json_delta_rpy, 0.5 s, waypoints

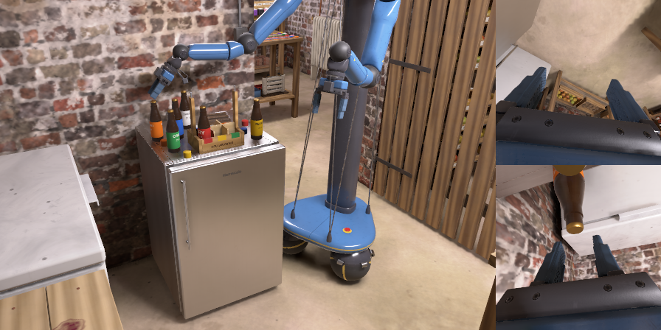R 729 -566 1073, 55 -32 -77, 51 86 0, 44. L 558 216 1094, 27 0 -96, 0 100 0, 94. Base. Camera 1939 913 1626, -71 -55 -44, -61 79 -1

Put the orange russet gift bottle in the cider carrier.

{"right": {"position": {"x": -0.4, "y": -0.3, "z": -33.5}, "rotation": {"roll": -0.5, "pitch": -0.2, "yaw": 0.5}}, "left": {"position": {"x": 0.0, "y": -0.1, "z": 0.0}}}
